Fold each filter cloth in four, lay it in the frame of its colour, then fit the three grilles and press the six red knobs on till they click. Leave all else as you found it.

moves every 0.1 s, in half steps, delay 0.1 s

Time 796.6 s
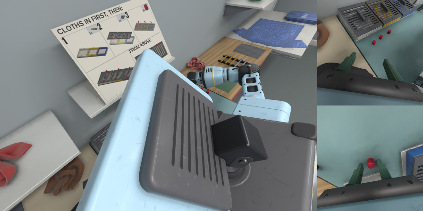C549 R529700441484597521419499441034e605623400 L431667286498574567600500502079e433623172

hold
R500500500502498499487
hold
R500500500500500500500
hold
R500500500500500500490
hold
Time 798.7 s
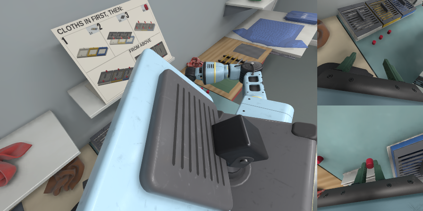C549 R524687434484596521421500439021e605620400 L431667286498574567600500502079e433623172

R458486455500492500500
R457488454500494500500
R459488453500494500500
R459490453500494500500
R459492457498494501500
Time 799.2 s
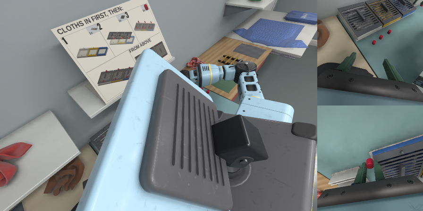C549 R513683423483596520424500435021e600621402 L431667286498574567600500502079e433623172

R463494459498494501500e468496508
R466498460500494500500
R469502465500494500500
R470504467500494500500
R473506468500494500500
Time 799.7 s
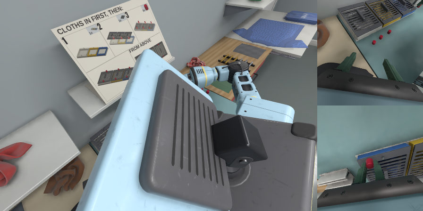C549 R503683411481596519428500430021e590621404 L431667286498574567600500502079e433623172

R475506471
R476504473500496500500
R480502479500496500500
R487502487
R493502493
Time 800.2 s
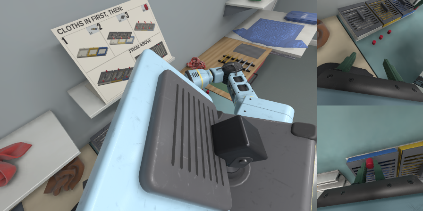C549 R497684405481596518430500428021e584623405 L431667286498574567600500502079e433623172

R497500495
hold
hold
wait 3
R498502504
R494502506500498500500
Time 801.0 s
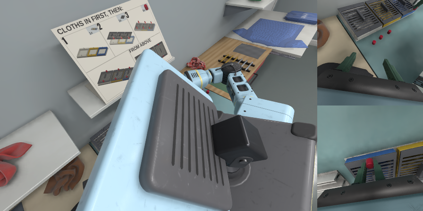C549 R497684405481596518430500428021e583623405 L431667286498574567600500502079e433623172

R491502508
R490502511
R489504512
R489504512
R490504511
